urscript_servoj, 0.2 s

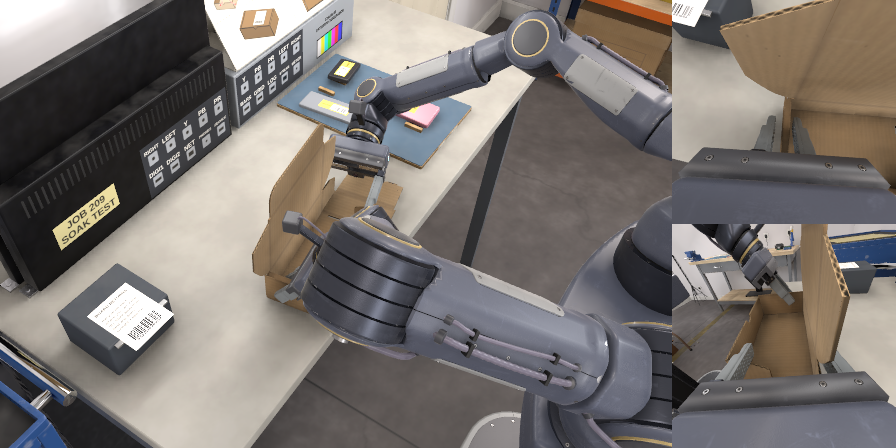R joints 15 80 17 50 29 78 59, 579 -28 60, -24 91 -33, 97 24 -3, 89. L joints 20 54 32 111 60 -49 107, 550 170 49, 58 10 -81, 17 -99 0, 24. Torso joints 581. Base. Camera 167 661 875, 35 -58 -74, -84 -55 3
servoj([0.2596, 1.3907, 0.2972, 0.8698, 0.5059, 1.3681, 1.0361]) # right
rq_move(48) # right
servoj([0.3438, 0.9377, 0.5538, 1.9440, 1.0432, -0.8481, 1.8669]) # left
rq_move(200) # left
set_torso([0.581])
set_base([0.000, 0.000, 0.0000])

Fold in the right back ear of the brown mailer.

servoj([0.2667, 1.3998, 0.2982, 0.8729, 0.4987, 1.3443, 1.0005]) # right
rq_move(51) # right
servoj([0.3379, 0.9836, 0.5379, 1.8938, 1.0261, -0.8392, 1.8596]) # left
rq_move(255) # left
set_base([0.000, 0.000, -0.0001])
